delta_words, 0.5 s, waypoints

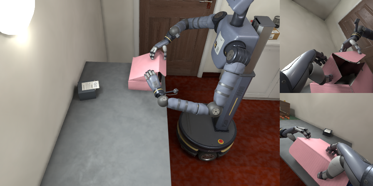R 146 920 1293, -8 89 -45, -96 -19 -22, 81, tips 15 0 125, 21 96 126, 4 95 125, -12 95 122, -28 96 107. L 90 945 1120, -21 38 90, 32 90 -31, 45, tips 15 -16 124, 21 -76 125, 4 -76 125, -13 -77 122, -28 -78 110. Base. Camera 1879, 1 70 71, 100 -1 0

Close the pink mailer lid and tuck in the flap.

R left 1 down 8 tipnear 1 ccw 2 tipleft 6 close 23t500508500i500495500m500497500r500497500l500495502 L right 0 tipaway 0 close 2t501498500i500500500m500500500r500500500l500500500 B500500500
